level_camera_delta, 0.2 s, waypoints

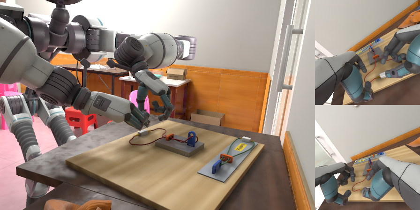R -44 235 737, 54 56 62, 76 0 -65, 15, tips 22 34 152, 23 84 154, 9 54 92. L 5 247 807, 6 100 -7, -86 9 50, 20, tips 24 -30 133, 26 -86 135, 9 -54 93. Base. Camera 1078, 1 24 97, 100 -6 0

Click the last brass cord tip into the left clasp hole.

R486460482501499499505t500494501i500504501m499500501 L508465537495504508499t500500500i500500500m500500500 B500500500
